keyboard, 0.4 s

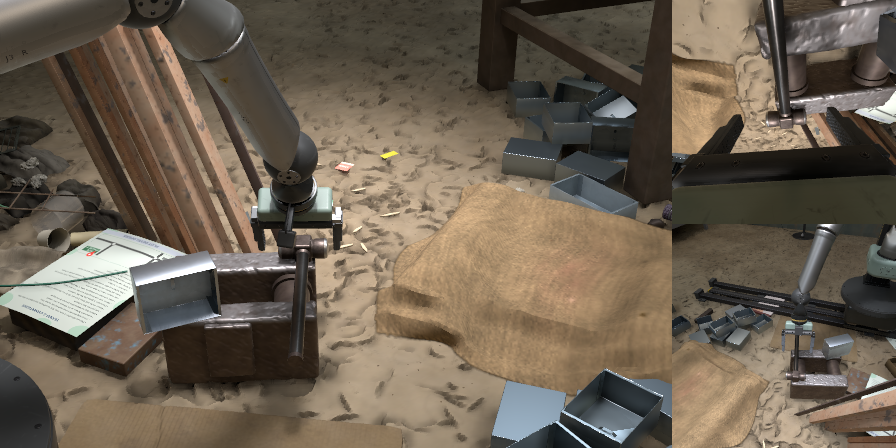R -75 730 1178, 0 90 44, -100 -1 1, 110. Base. Camera 951, -1 51 86, 100 2 0

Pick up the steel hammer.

> d1 f23 w11
